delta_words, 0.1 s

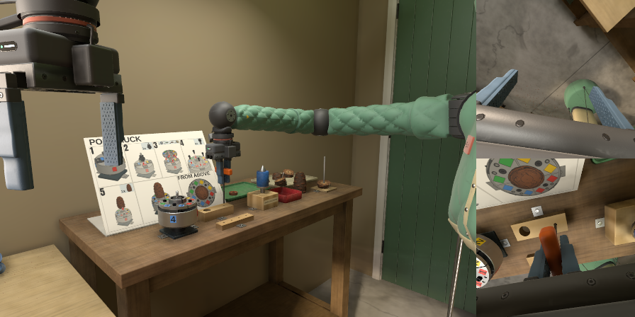R -49 231 1029, 0 100 0, 74 0 68, 15. L -169 55 326, 0 100 0, 30 0 95, 110. Base. Camera 350, 0 16 99, 100 1 0

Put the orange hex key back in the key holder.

R right 1 down 9 near 1 close 9 L right 0
